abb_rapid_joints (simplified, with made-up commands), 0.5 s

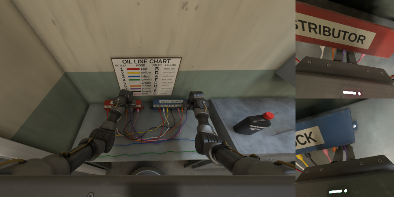R joints 28 4 9 68 -14 -87 3, 612 -327 39, 16 0 -99, 2 -100 0, 12. L joints 31 -5 -10 63 -10 -89 22, 605 147 39, 8 0 -100, 2 -100 0, 12. Torso joints 931. Base. Head 0 50. Camera 127 0 771, 64 0 -77, 0 -100 0
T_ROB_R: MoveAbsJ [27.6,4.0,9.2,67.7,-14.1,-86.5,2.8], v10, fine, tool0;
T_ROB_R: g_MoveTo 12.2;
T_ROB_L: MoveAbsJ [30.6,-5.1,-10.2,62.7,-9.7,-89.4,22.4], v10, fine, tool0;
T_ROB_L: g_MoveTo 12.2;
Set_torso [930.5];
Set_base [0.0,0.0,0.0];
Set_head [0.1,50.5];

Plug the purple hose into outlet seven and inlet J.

T_ROB_R: MoveAbsJ [27.5,4.0,9.3,67.7,-14.1,-86.5,2.8], v10, fine, tool0;
T_ROB_R: g_MoveTo 27.2;
T_ROB_L: MoveAbsJ [30.5,-5.0,-10.1,62.9,-9.8,-89.5,22.3], v10, fine, tool0;
T_ROB_L: g_MoveTo 27.2;
Set_base [-0.5,0.0,0.0];
